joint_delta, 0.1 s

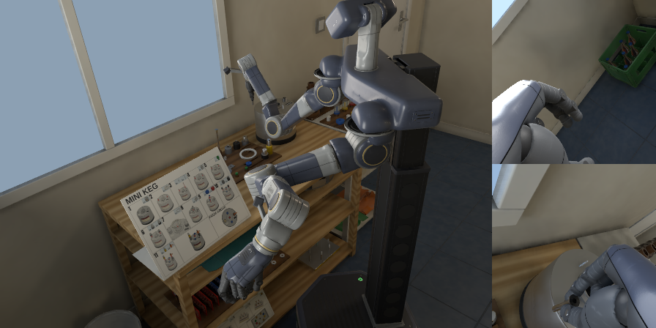R joints 38 53 15 82 -43 -101 32, 358 -651 264, -1 -5 -100, -22 -97 5, 0, tips 15 38 124, 16 55 126, 7 45 62, -10 42 56, -22 42 51. L joints 3 73 69 97 -38 -99 -65, 445 502 258, 0 0 -100, -95 -33 0, 45, tips 15 -17 124, 24 -76 126, 7 -77 125, -10 -40 66, -21 -39 60. Torso joints 602. Base. Camera 406 1125 979, 1 -85 -52, -100 4 -8

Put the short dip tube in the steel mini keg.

R550500518508513517457500t502513496i502488496m500500501r500500501l500500500 L500500500500500500500499t500500500i500500500r500500499l500500500
